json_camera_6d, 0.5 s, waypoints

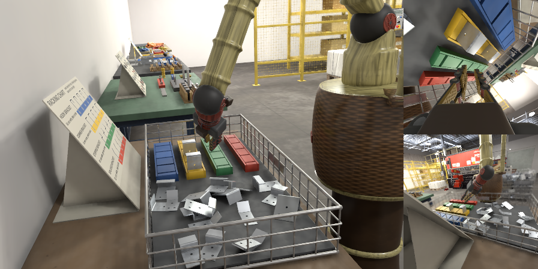R 30 22 1137, 4 40 91, -77 -57 29, 19. Base. Camera 500, -6 -95 -31
{"arm": {"position": [0.030, 0.022, 1.137], "rotation": [-0.642, 0.712, -0.284, -0.765, -0.574, 0.291], "gripper": 0.019}, "base": [0.000, 0.000, 0.000]}

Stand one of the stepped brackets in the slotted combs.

{"arm": {"position": [0.090, 0.051, 1.071], "rotation": [-0.983, 0.182, 0.032, -0.117, -0.746, 0.655], "gripper": 0.000}, "base": [0.000, 0.000, 0.000]}
